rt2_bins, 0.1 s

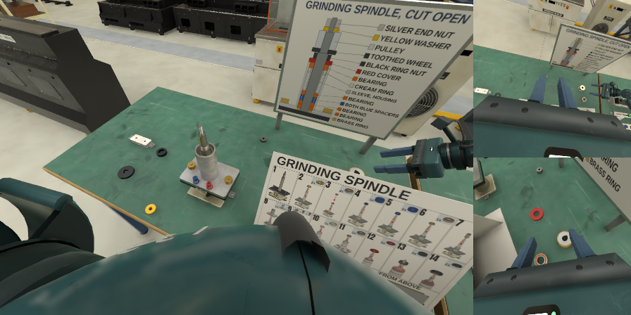R 543 -310 145, 29 64 -72, 91 -41 0, 65. L 458 100 584, 73 -13 -67, -17 -99 0, 24. Base. Head 15 50. Camera 104 20 567, 62 17 -77, 26 -97 0

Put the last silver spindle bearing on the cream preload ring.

0 115 129 114 131 128 139 105 128 128 128 128 128 128 200 128 128 128 128 128
